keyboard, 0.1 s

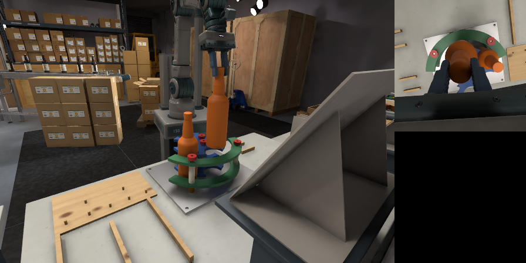R 76 50 675, 13 97 -23, -88 0 -48, 30. Base. Camera 470, 1 36 93, 100 -2 0

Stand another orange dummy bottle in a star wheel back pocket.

> f3 x10
